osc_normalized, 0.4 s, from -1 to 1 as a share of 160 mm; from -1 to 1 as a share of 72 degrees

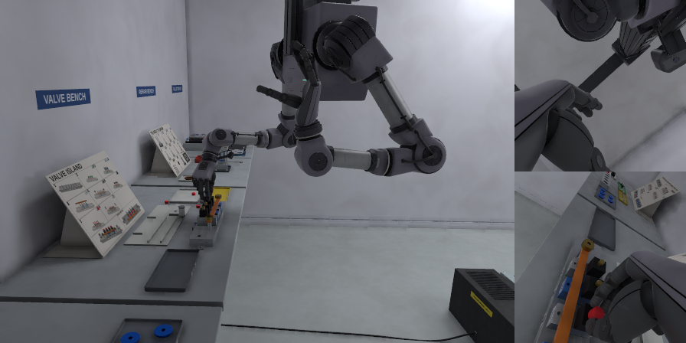R 329 -279 107, -3 -2 -100, 53 85 -4, 14, tips 15 31 125, 22 60 126, 5 60 126, -12 43 56, -28 40 51. L 244 277 573, 76 -17 62, 61 -13 -78, 96, tips 15 12 123, 26 -105 124, 5 -106 125, -16 -106 122, -40 -102 103. Base. Camera 519 1078 545, -27 -93 -24, -96 27 1

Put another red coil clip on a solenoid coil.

[0.000, 0.000, 0.006, 0.000, 0.000, 0.000, 0.46, 0.000, -0.021, -0.001, 0.002, 0.040, -0.002, 0.000, 0.033, -0.002, 0.000, -0.014, 0.054, 0.003, -0.017, 0.042, 0.000, 0.000, 0.000, 0.000, 0.000, 0.000, -1.00, 0.000, 0.000, 0.000, 0.000, 0.000, 0.000, 0.000, 0.000, 0.000, 0.000, 0.000, 0.000, 0.000, 0.000, 0.000, 0.000, 0.000, 0.000]
